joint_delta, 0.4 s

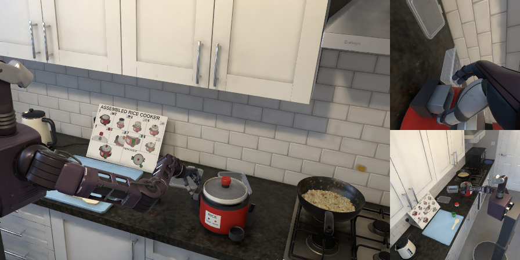R joints 55 30 -58 66 15 -56 16, 679 -251 139, 20 -50 -84, 96 26 8, 65, tips 13 1 105, 20 78 106, 6 78 105, -8 35 53, -18 33 47. Torso joints 855. Base. Camera -451 -1000 991, 76 52 -40, 58 -81 5

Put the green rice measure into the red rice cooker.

R473477531621526401619505t500498500i500502500m500503500r500500503l501499502 B500500500
